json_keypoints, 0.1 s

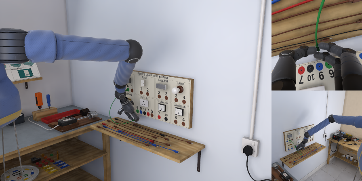R 993 -436 893, 52 -20 -83, 61 77 20, 0, tips 0 -11 160, 15 14 162, -15 1 157. Base. Camera -832 -1059 1577, 92 31 -24, 32 -95 -1
{"arm": {"points": [930.5, -411.7, 992.9, 986.5, -443.5, 891.2, 998.8, -428.2, 895.1], "thumb": [0.0, -11.3, 159.7], "index": [15.2, 14.2, 161.6], "middle": [-15.2, 1.3, 157.3]}, "base": [0.0, 0.0, 0.000]}

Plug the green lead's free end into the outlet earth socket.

{"arm": {"points": [925.0, -416.1, 1001.5, 974.3, -456.5, 899.4, 988.9, -443.2, 903.1], "thumb": [0.0, -0.3, 152.7], "index": [15.2, -0.8, 152.6], "middle": [-15.2, -1.7, 155.3]}, "base": [0.0, 0.0, -0.001]}
